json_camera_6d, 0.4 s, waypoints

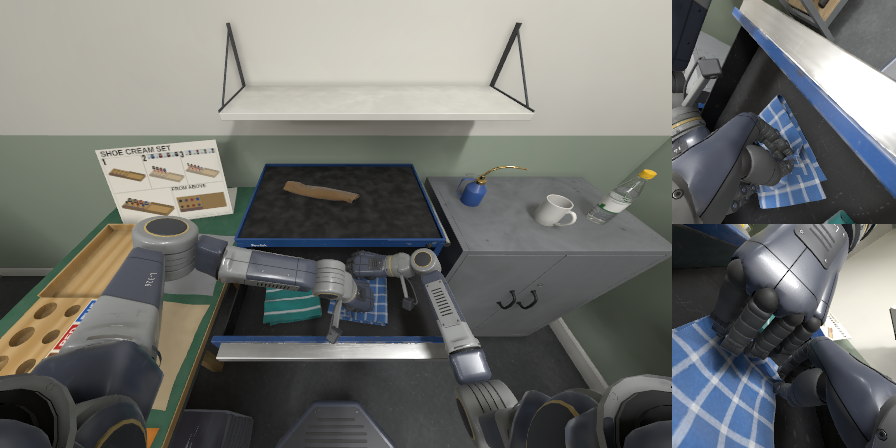R 55 167 726, -35 38 86, -93 -27 -27, 1, tips 16 41 125, 22 56 126, 4 56 127, -13 54 122, -29 58 110. L 43 241 653, -25 45 86, -97 -18 -18, 2, tips 14 -39 124, 21 -55 126, 4 -57 125, -13 -54 122, -30 -58 110. Base. Head 0 46. Camera 1518, 0 -70 -72
{"right": {"position": [0.055, 0.167, 0.726], "rotation": [-0.129, 0.887, -0.443, -0.927, -0.267, -0.265], "gripper": 0.001, "thumb": [0.016, 0.041, 0.125], "index": [0.022, 0.056, 0.126], "middle": [0.004, 0.056, 0.127], "ring": [-0.013, 0.054, 0.122], "little": [-0.029, 0.058, 0.110]}, "left": {"position": [0.043, 0.241, 0.653], "rotation": [-0.074, 0.874, -0.480, -0.966, -0.182, -0.184], "gripper": 0.002, "thumb": [0.014, -0.039, 0.124], "index": [0.021, -0.055, 0.126], "middle": [0.004, -0.057, 0.125], "ring": [-0.013, -0.054, 0.122], "little": [-0.030, -0.058, 0.110]}, "base": [0.000, 0.000, 0.000], "head": [0.002, 0.798]}

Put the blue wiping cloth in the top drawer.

{"right": {"position": [0.049, 0.163, 0.724], "rotation": [-0.128, 0.888, -0.441, -0.927, -0.265, -0.266], "gripper": 0.028, "thumb": [0.015, 0.026, 0.124], "index": [0.021, 0.069, 0.125], "middle": [0.004, 0.068, 0.125], "ring": [-0.013, 0.067, 0.122], "little": [-0.028, 0.069, 0.109]}, "left": {"position": [0.036, 0.238, 0.651], "rotation": [-0.073, 0.875, -0.479, -0.966, -0.182, -0.185], "gripper": 0.027, "thumb": [0.015, -0.026, 0.124], "index": [0.021, -0.068, 0.126], "middle": [0.004, -0.068, 0.125], "ring": [-0.013, -0.067, 0.123], "little": [-0.028, -0.070, 0.110]}, "base": [0.000, 0.000, 0.000], "head": [0.003, 0.797]}
